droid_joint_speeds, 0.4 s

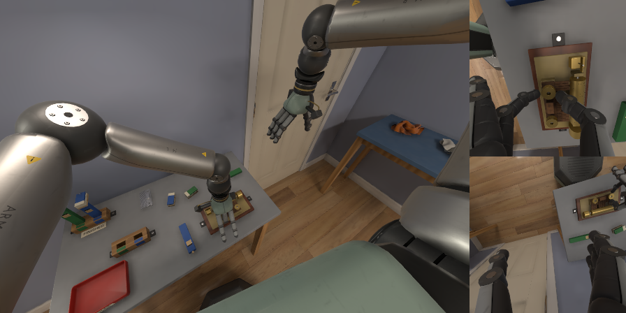R joints -29 135 31 103 -73 36 42, 501 -380 351, 0 0 -100, 0 100 0, 126, tips 0 -75 145, 23 74 147, 0 74 147, -23 74 147. L joints 104 -9 -125 97 -52 9 16, 416 -78 66, 0 1 -100, 100 1 0, 25, tips 0 22 145, 23 -98 133, 0 -20 146, -23 -98 133. Torso joints 787. Base. Camera 131 -31 695, 66 -23 -71, -34 -94 0

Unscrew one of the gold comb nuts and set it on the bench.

[0.00, -0.01, 0.00, 0.00, 0.00, 0.00, 0.00, 0.00, 0.000, 0.000, 0.000, 0.000, 0.000, 0.000, 0.000, 0.000, 0.000, 0.000, 0.000, 0.000, 0.02, 0.00, -0.01, 0.01, 0.02, 0.03, -2.04, 0.81, 0.000, 0.000, 0.000, 0.000, 0.000, 0.000, 0.000, 0.000, 0.000, 0.000, 0.000, 0.000, 0.001, 0.000, 0.000, 0.000]
